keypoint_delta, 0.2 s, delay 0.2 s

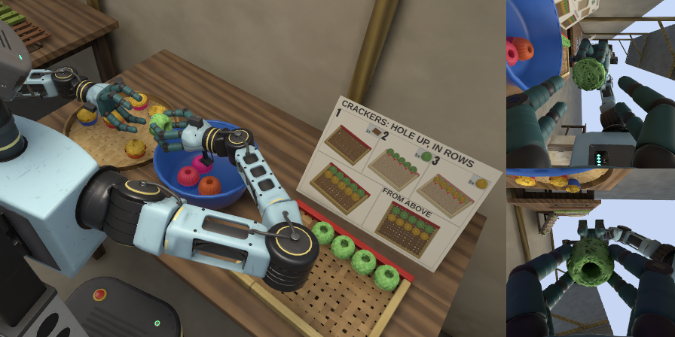R -179 681 723, -87 18 46, -47 -1 -88, 38, tips 19 -27 131, 19 27 131, -19 26 131, -19 -26 131. L -257 679 762, 89 3 -46, 2 -100 -2, 61, tips 19 39 131, 19 -38 131, -19 -39 131, -19 39 131. Base. Camera 908, 5 75 66, 100 -6 0

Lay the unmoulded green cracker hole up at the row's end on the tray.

R576491472519573478531572508t500508498i500487496m500488497r500513496 L492475512507584486458581519t500501500i500499500m500499499r500502500 B500500500
